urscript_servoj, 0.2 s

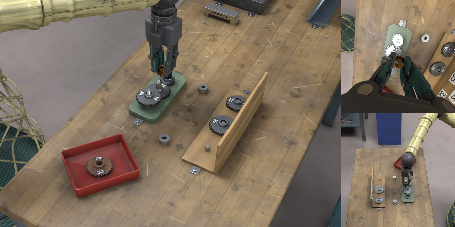R joints 122 10 66 85 -57 -77 -26, 753 134 129, 1 0 -100, 100 0 1, 22. Torso joints 517. Base. Camera 1270 -795 1042, -33 61 -72, 87 49 2
servoj([2.1269, 0.1717, 1.1476, 1.4825, -0.9968, -1.3466, -0.4473])
rq_move(204)
set_torso([0.517])
set_base([0.000, 0.000, 0.0000])

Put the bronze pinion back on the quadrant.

servoj([2.1219, 0.1825, 1.1378, 1.5296, -1.0027, -1.3207, -0.4212])
rq_move(255)
set_base([0.000, 0.000, 0.0002])
